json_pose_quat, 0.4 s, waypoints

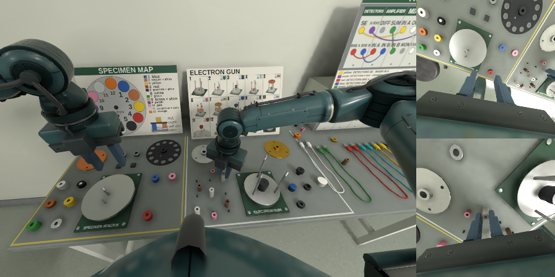R 394 -85 42, 0 0 -100, -56 -83 0, 16. L 345 202 191, 0 0 -100, 15 -99 1, 40. Base. Camera 112 -7 465, 73 -6 -68, -9 -100 0
{"right": {"position": [0.394, -0.085, 0.042], "rotation": [0.002, 0.956, -0.294, 0.000], "gripper": 0.016}, "left": {"position": [0.345, 0.202, 0.191], "rotation": [0.002, 0.997, 0.075, 0.001], "gripper": 0.040}, "base": [0.000, 0.000, 0.000]}

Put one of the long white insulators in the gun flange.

{"right": {"position": [0.394, -0.086, 0.046], "rotation": [-0.003, 0.956, -0.295, -0.001], "gripper": 0.000}, "left": {"position": [0.345, 0.202, 0.192]}}
